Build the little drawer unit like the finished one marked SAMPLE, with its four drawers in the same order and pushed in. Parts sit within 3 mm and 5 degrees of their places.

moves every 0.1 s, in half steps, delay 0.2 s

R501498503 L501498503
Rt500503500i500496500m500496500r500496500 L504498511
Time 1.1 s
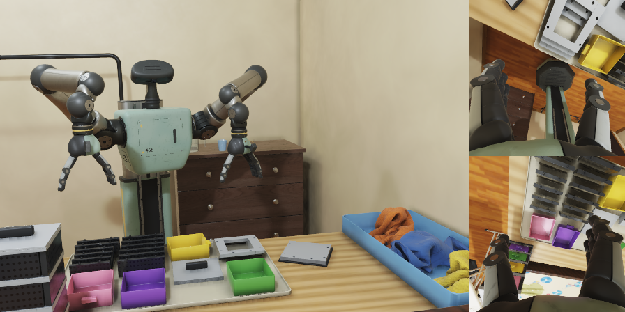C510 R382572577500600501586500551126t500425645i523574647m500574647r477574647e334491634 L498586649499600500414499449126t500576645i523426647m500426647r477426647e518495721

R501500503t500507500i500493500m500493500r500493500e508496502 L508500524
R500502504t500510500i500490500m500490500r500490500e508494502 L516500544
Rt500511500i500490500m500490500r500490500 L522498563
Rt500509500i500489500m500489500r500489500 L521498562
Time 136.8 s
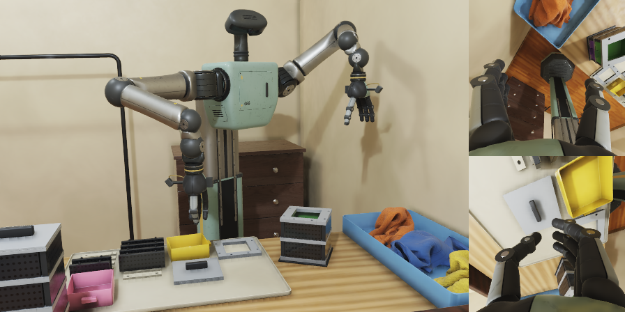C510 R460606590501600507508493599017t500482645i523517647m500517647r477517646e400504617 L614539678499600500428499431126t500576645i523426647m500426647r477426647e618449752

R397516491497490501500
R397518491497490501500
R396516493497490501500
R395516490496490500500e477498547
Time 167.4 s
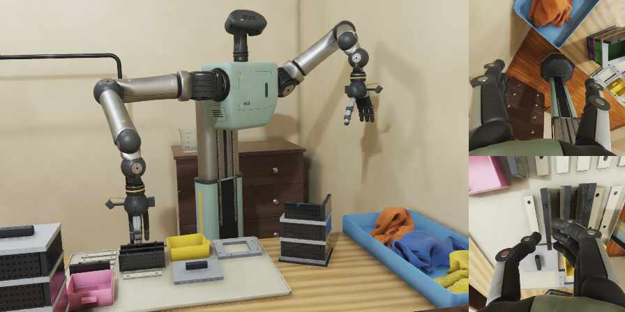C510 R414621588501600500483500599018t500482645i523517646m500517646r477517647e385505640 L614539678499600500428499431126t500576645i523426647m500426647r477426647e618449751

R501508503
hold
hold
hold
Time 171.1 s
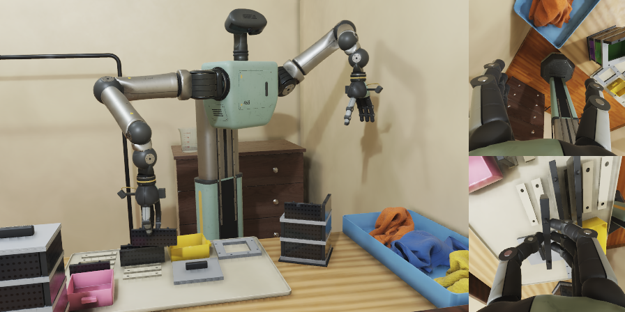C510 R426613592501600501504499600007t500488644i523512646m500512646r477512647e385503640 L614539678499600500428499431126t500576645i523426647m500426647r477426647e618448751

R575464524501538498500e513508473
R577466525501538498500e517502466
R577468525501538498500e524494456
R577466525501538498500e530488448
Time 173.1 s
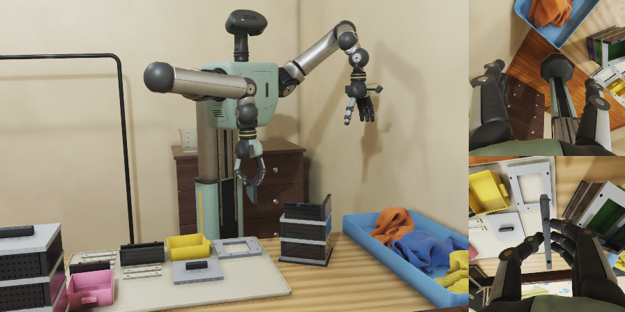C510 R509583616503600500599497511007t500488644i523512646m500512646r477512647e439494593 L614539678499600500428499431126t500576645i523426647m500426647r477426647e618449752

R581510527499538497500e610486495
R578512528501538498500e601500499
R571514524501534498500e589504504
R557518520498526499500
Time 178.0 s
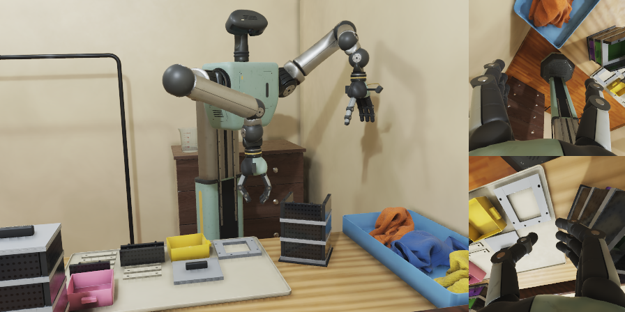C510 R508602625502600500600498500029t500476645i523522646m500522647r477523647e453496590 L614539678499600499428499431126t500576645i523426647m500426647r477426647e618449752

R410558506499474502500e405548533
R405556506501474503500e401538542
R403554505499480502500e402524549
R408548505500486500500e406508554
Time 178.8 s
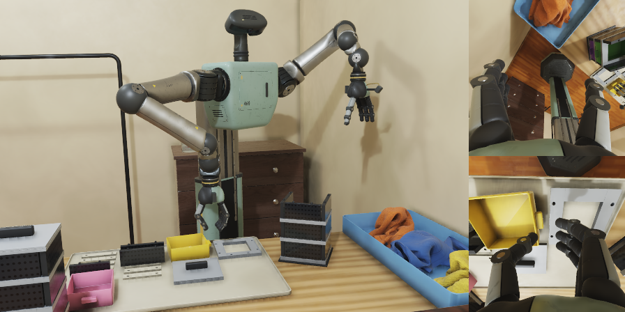C510 R470626627500600501596500527029t500476645i523522646m500522647r477523647e414510606 L614539678499600499428499431126t500576645i523426647m500426647r477426647e618449752

R499518502
R501504503
hold
hold
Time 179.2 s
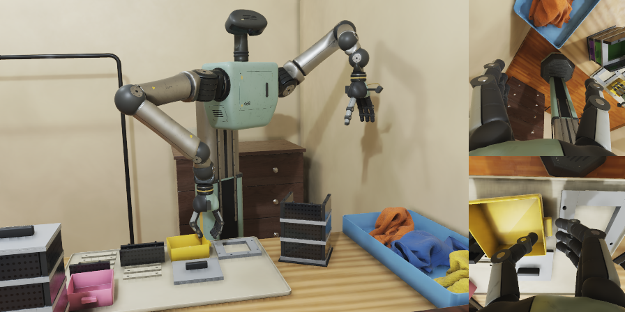C510 R467632627500600501596499527029t500476645i523522646m500522647r477523647e412511607 L615539678499600500428499431126t500576645i523426647m500426647r477426647e618449751

hold
hold
hold
R504498502
hold
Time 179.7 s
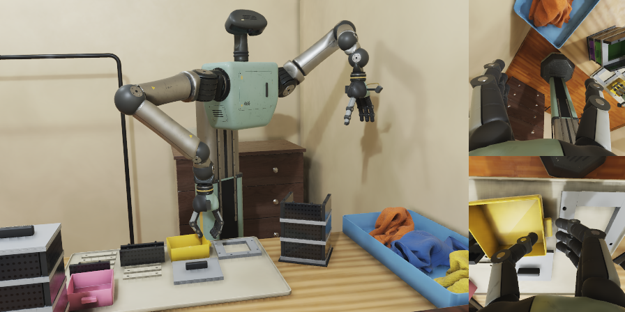C510 R467632627500600501596499527029t500476645i523522646m500522647r477523647e412511607 L614539678499600499428499431126t500576645i523426647m500426647r477426647e618449751

hold
hold
R499514502
R497530501
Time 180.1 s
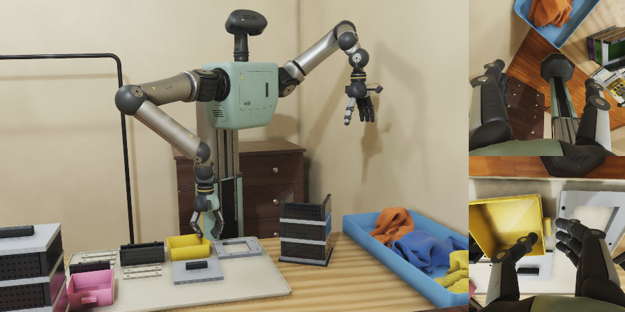C510 R468632627500600501596499527029t500476645i523522646m500522647r477523647e412511607 L614539678499600500428499431126t500576645i523426647m500426647r477426647e618449751

R498534504
R499530502498498499500t500501500i500499500m500498500r500498500
R499518502t500505500i500495500m500495500r500494500
R499506502t500508500i500492500m500492500r500491500
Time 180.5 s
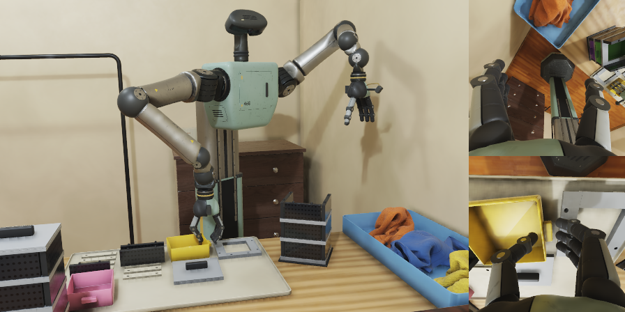C510 R467637627500600501596499527029t500476645i523522646m500522647r477523647e415513605 L614539678499600500428499431126t500576645i523426647m500426647r477426647e618449751

R499500502t500510500i500495500m500495500r500495500
Rt500504500i500495500m500495500r500494500
Rt500502500i500495500m500495500r500496500
Rt500508497i500495498m500494498r500495498
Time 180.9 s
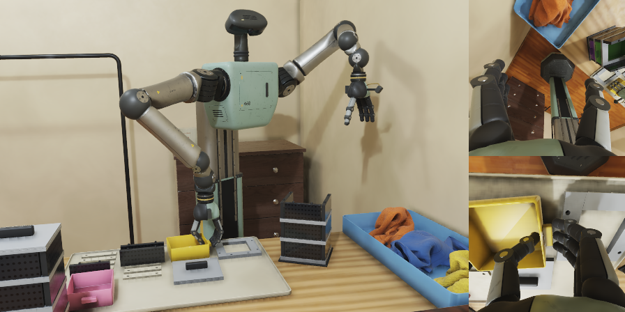C510 R467640627501600500596499528018t500481645i523517647m500517647r477516647e416514605 L614539678499600500428499431126t500576645i523426647m500426647r477426647e618449751

R501496503t500518492i500491496m500491496r500491496
R501484503t500523489i500490495m500489495r500490495
R499470502t500521490i500491496m500490496r500491496
R499464502t500522490i500490497m500489496r500490497
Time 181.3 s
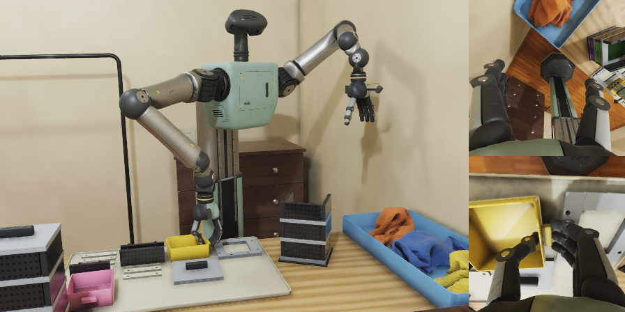C510 R467639627501600500596499528015t500483645i523514646m500515647r477514646e416514605 L614539678499600500428499431126t500576645i523426647m500426647r477426647e618449751

R499466502m500488496
R501478503t500522489
hold
R501498503
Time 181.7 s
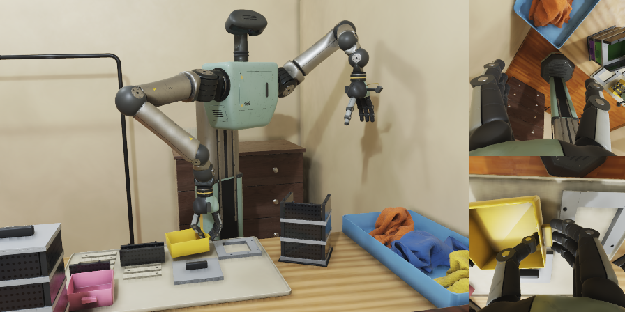C510 R467633627501600500596499528013t500484644i523514646m500515646r477513646e412511607 L614539678499600500428499431126t500576645i523426647m500426647r477426647e618449751

R499498502499500502500t500521490m500488496r500490496
hold
Rt500520491m500489496
R501496503
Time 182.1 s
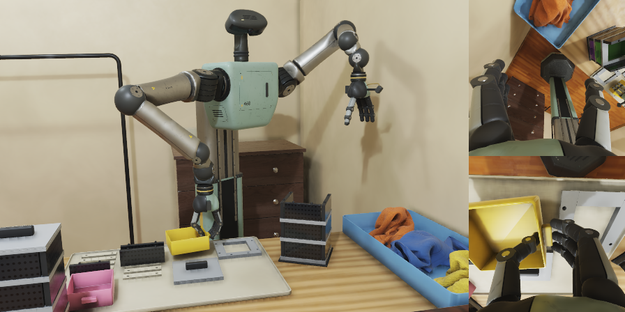C510 R467632627500600500596499527013t500484644i523514646m500515646r477513646e412511607 L614539678499600500428499431126t500576645i523426647m500426647r477426647e618449751

R507482504
R518466504t500519491i500491497
R539448506
R563436509
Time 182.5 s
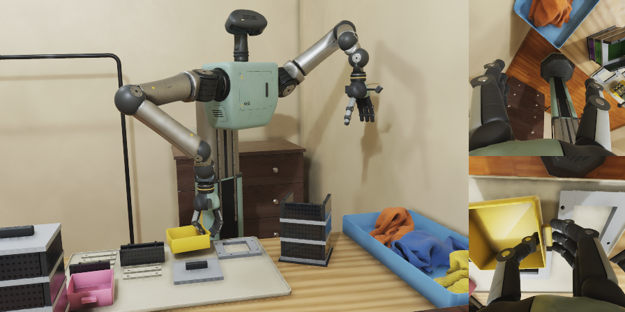C510 R468630627500600500596500527014t500484645i523514646m500515646r477513646e412511607 L614539678499600500428499431126t500576645i523426647m500426647r477426647e618449751

R578426510
R583422512
R581422512499494502500
R580422511499484502500
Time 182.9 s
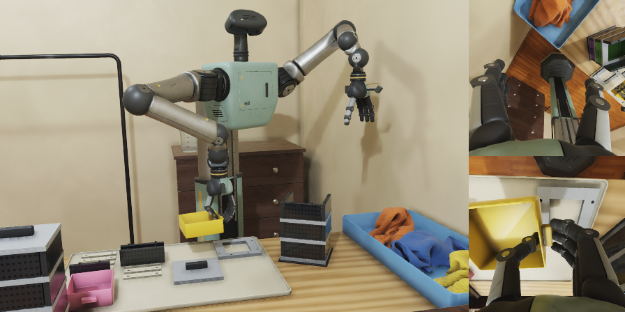C510 R480618628501600500596499528014t500484645i523514646m500515646r477513646e420511602 L614539678499600500428499431126t500576645i523426647m500426647r477426647e618449751

R581422512500476500500e606452459
R581422512502470501500e613422467 Le500500496
R580418511499466502500e615400479
R577418512499464502500e603398495
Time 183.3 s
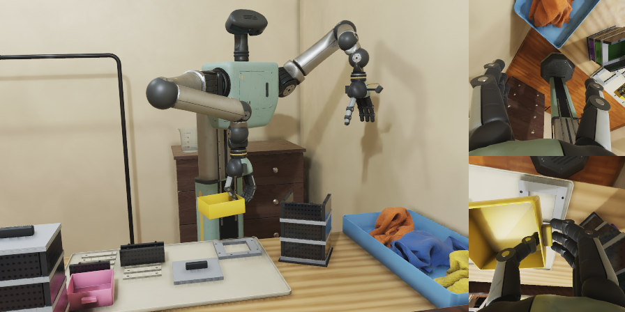C510 R500599630501600500591499540014t500484645i523514646m500515646r477513646e440506592 L614539678499600500428499431126t500576645i523426647m500426647r477426647e618449752

R577416512499464502500r500491497e587406505
R577420512499466502500e579406517
R584438511500466500500e581426522
R591462510500464500500e584456520
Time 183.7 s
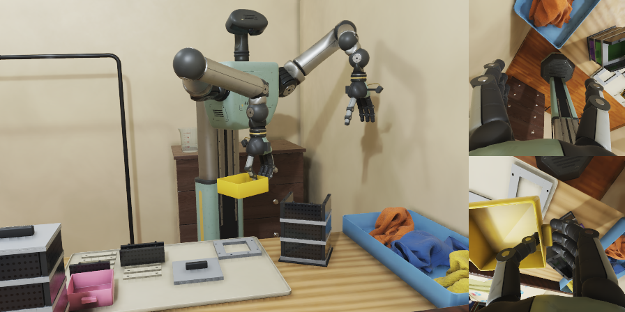C510 R517582632499600500578501563014t500484645i523514646m500515646r477513646e462485590 L615539678499600500428499431126t500576645i523426647m500426647r477426647e618448752

R601488512500464500500e597484520
R607508513498466499500e604502521
R610518512498466499500e605508528
R606518512498466499500e597510530
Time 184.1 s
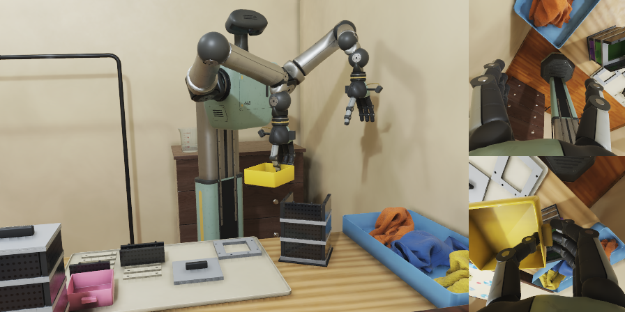C510 R537576634499600500559501581014t500484645i523514646m500515646r477513646e480473595 L614539678499600500428499431126t500576645i523426647m500426647r477426647e618448752

R586518512498472499500e581510531
R564518510498480499500
R536524504498490499500
R511528501
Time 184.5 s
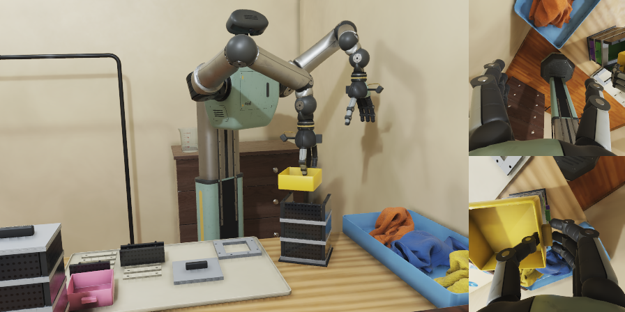C510 R559581636499600499539501592014t500484645i523514646m500515646r477513646e501475601 L615539678499600499428499431126t500576645i523426647m500426647r477426647e618448752

R498518499
hold
R497498501
hold
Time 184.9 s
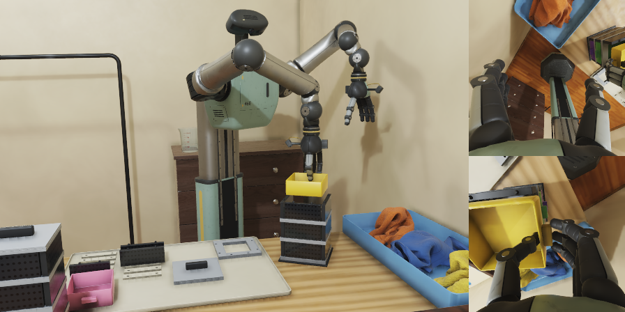C510 R562585637499600499536502593014t500484645i523514646m500515646r477513646e506479603 L615539678499600499428499431126t500576645i523426647m500426647r477426647e618449752

hold
hold
R496498500
hold
R496498500
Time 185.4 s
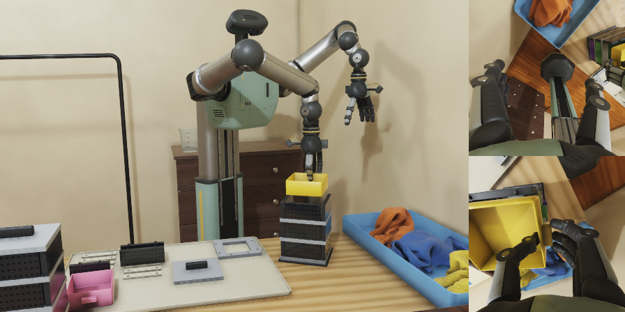C510 R562585637500600498536502593014t500484645i523514646m500515646r477513646e506479603 L615539678499600499428499431126t500576645i523426647m500426647r477426647e618449752

hold
hold
R498510499
R498520499
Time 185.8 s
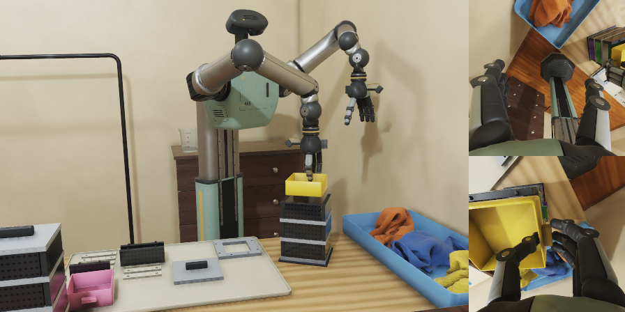C510 R562585637500600498536502593014t500484645i523514646m500515646r477513646e506479603 L615539678499600499428499431126t500576645i523426647m500426647r477426647e618449752

R497522501
R498518499
R497520501
R497524501
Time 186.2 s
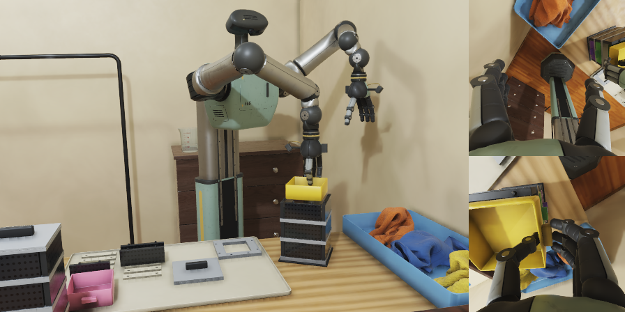C510 R562589636499600499536502593014t500484645i523514646m500515646r477513646e507481603 L615539678499600499428499431126t500576645i523426647m500426647r477426647e618449752

R497536501
R497546501
R496544498
R496536494
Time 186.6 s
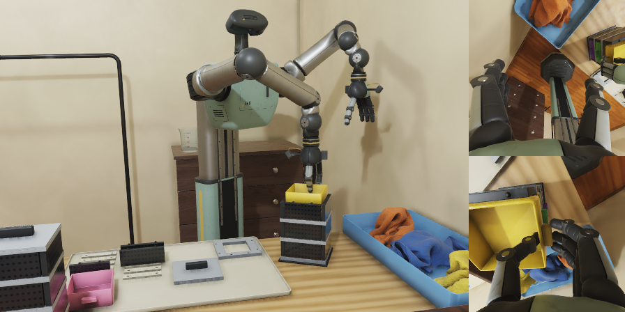C510 R562596636499600499536502593014t500484645i523514646m500515646r477513646e508485603 L615539678499600499428499431126t500576645i523426647m500426647r477426647e618449752

R494524490e501514498
R495510488e500502500
R495500493
R495500497
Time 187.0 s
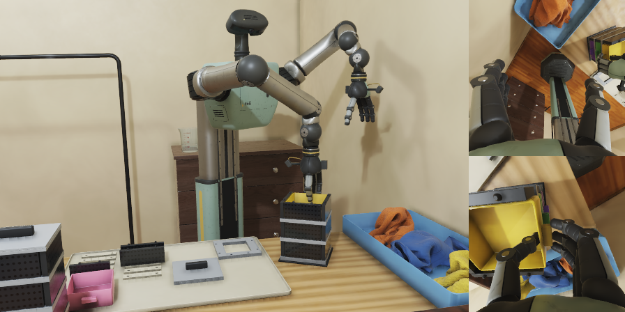C510 R561604635499600499536502593014t500484644i523514646m500515646r477513646e509491602 L615539678499600499428499431126t500576645i523426647m500426647r477426647e618449752

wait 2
Rt500515494i500493498m500492497r500493498
R497498501t500505498i500498499m500497499r500498499
Rt500499500i500501500m500501500r500501500
hold
Rt500499500i500501500m500501500r500501500
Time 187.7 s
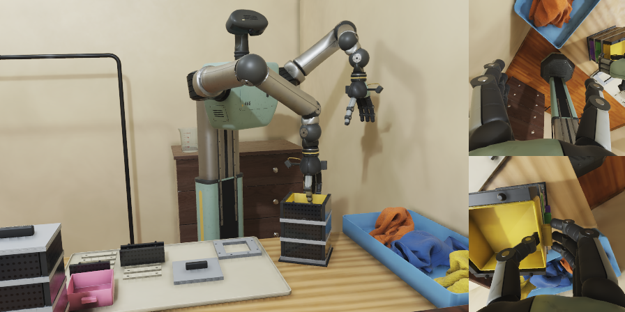C510 R561603634500600498536502593016t500482645i523515646m500516647r477514647e509490602 L615539678499600499428499431126t500576645i523426647m500426647r477426647e618449752

Ri500501500m500501500r500501500
Rt500497500i500503500m500503500r500503500
Rt500493500i500507500m500506500r500509500
Rt500491500i500508500m500507500r500510500
Rt500494500r500507500
Rt500497500
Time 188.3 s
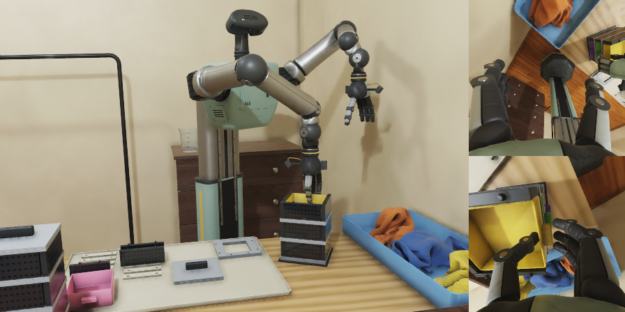C510 R561603634500600498536502593024t500478645i523520646m500520647r477519647e509490602 L615539678499600499428499431126t500576645i523426647m500426647r477426647e618449752

Rt500501500i500501500m500501500
R497488501t500499500i500502500m500502500r500501500
R497470501
R484454496500496500500i500501500
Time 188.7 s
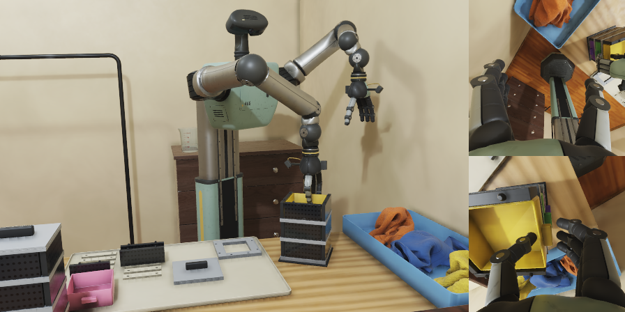C510 R561603634499600498536502593032t500474645i523524646m500524647r477524647e509490602 L615539678499600499428499431126t500576645i523426647m500426647r477426647e618449752

R464444491502492501500
R447438485503484499500
R432436479503476499500
R419454475503472499500e413464477
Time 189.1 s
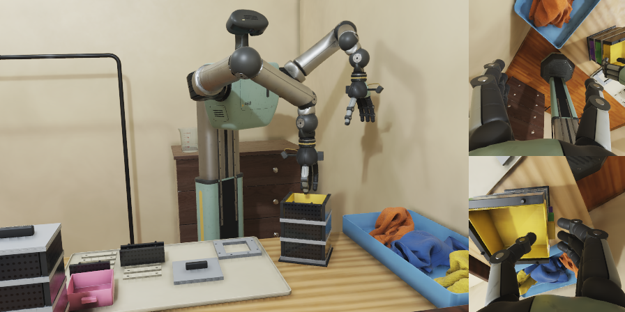C510 R558595633499600499534501594035t500473645i523525647m500525647r477525647e504485600 L615539678499600499428499431126t500576645i523426647m500426647r477426647e618449752

R412482474503472499500e414480479
R409506472502472501500
R405520471502472501500
R407536471502472501500e406544478
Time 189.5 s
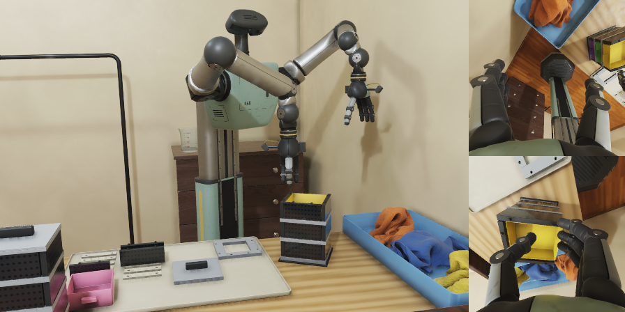C510 R539586627501600501512499599035t500473645i523525647m500526647r477525647e485477595 L614539678499600499428499431126t500576645i523426647m500426647r477426647e618449752

R412552474504470502500e407564480
R424566478502472501500e419578487
R436578481502478501500e436576493
R442586482500486500500e449576499
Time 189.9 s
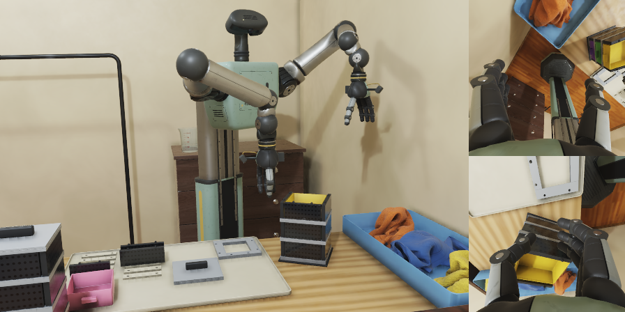C510 R520595621500600503491497599035t500473645i523525647m500526647r477525647e464485590 L614539678499600499428499431126t500576645i523426647m500426647r477426647e618449752

R445588484
R444588483e451560509
R445586484e452558512
R447584485
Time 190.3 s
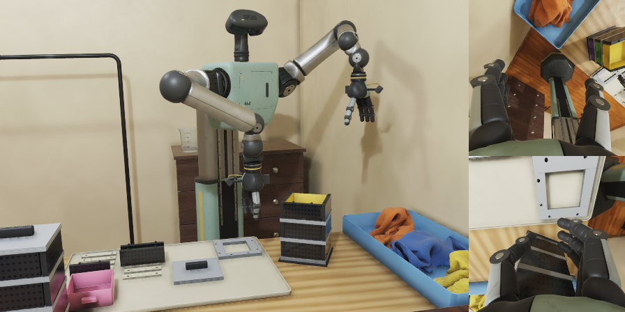C510 R507614617500600504482496598035t500473645i523525647m500526647r477525647e451501590 L614539678499600499428499431126t500576645i523426647m500426647r477426647e618449752

R453580487e471542513
R466566492e481540511
R486546497500500500500e497530505
R497526501
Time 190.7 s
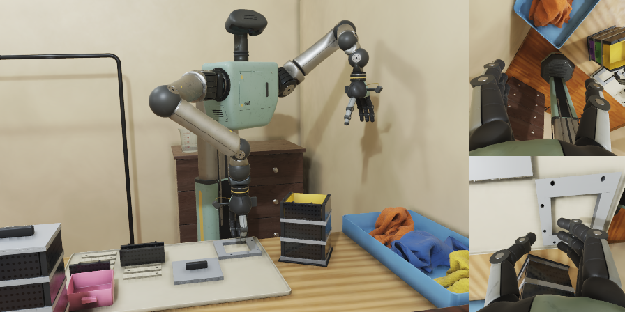C510 R497632614500600504482496598035t500473645i523525647m500526647r477525647e442512592 L614539678499600500428499431126t500576645i523426647m500426647r477426647e618448752

hold
hold
hold
R499498502
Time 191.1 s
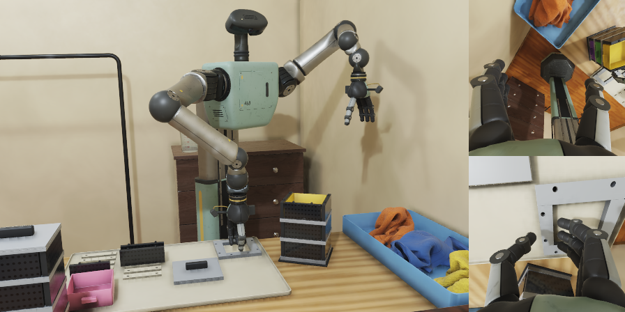C510 R496637613500600504482496598035t500473645i523525647m500526647r477525647e441516593 L614539678499600500428499431126t500576645i523426647m500426647r477426647e618448752

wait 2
R502498501
hold
R501498503
hold
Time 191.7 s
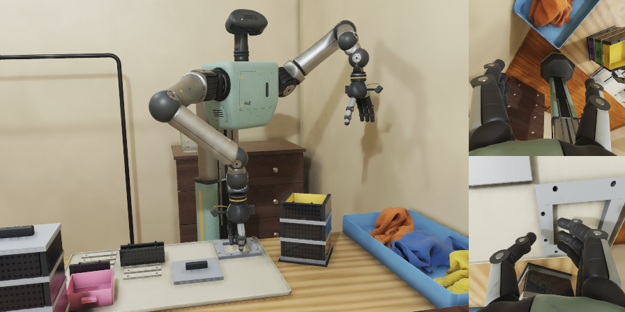C510 R496637613500600504482496598035t500473645i523525647m500526647r477525647e441516593 L614539678499600500428499431126t500576645i523426647m500426647r477426647e618448752

hold
R501514503
R500530504
R498536504
R499530502t500502500i500498500m500498500r500498500
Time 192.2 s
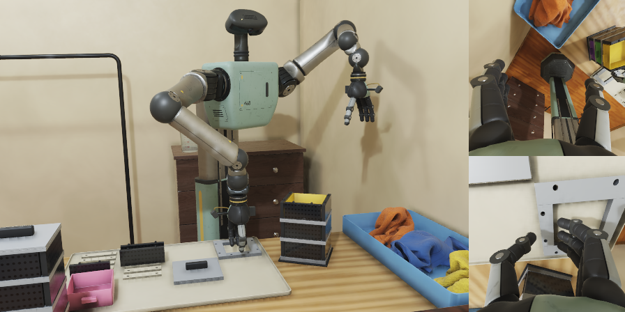C510 R496639614500600504482496598035t500473645i523525647m500526647r477525647e442517593 L614539678499600500428499431126t500576645i523426647m500426647r477426647e618448752

R499518502t500505500i500495500m500495500r500495500
R499508502
Rt500505500i500495500m500495500r500495500
Rt500505500i500495500m500494500r500494500
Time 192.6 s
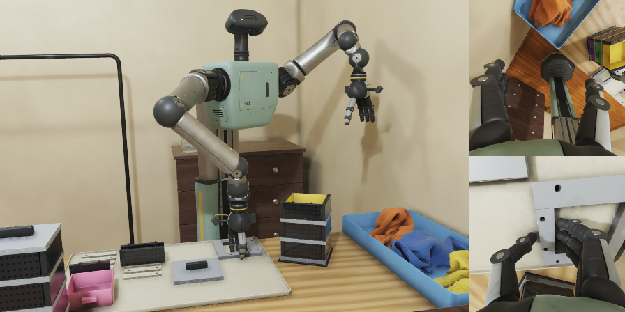C510 R496645614500600504482496598031t500475645i523523647m500523647r477523647e445520593 L614539678499600500428499431126t500576645i523426647m500426647r477426647e618448752

Rt500506500i500495500
Ri500496500m500496500
R497500505t500506498i500498499m500497499r500497499
R497486505t500516494i500494498m500493497r500493497
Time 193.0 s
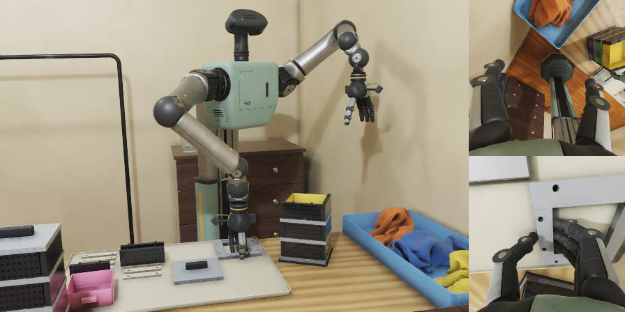C510 R496645613500600503482497598024t500477646i523518647m500518647r477518647e445520593 L614539678499600500428499431126t500576645i523426647m500426647r477426647e618448752

R497472505t500524490i500490496m500489496r500489496
R499464502t500521491
R499466502i500489496m500488496r500488496
R499478502t500519492
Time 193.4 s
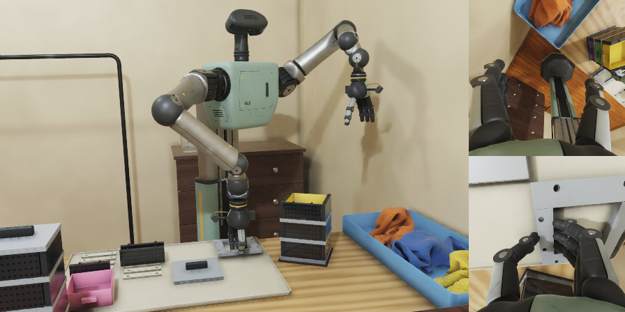C510 R496642614500600504482496598021t500479645i523518647m500518647r477517647e443519593 L614539678499600500428499431126t500576645i523426647m500426647r477426647e618448752

R499490502
hold
Rt500518493
R501496503
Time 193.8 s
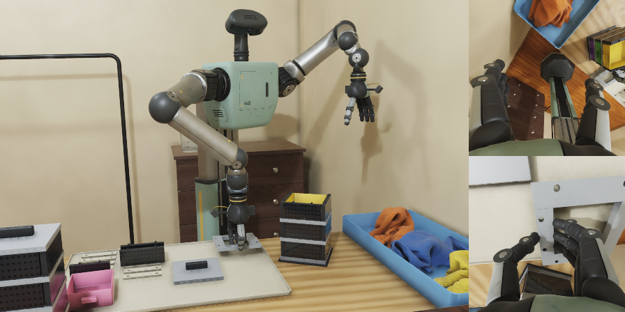C510 R496638614500600504482496598020t500480645i523518647m500518647r477517647e441517593 L614539678499600500428499431126t500576645i523426647m500426647r477426647e618448752

R502482501
R504464500
R511440501e497472496
R519418498e498462495
R522404496e497460496
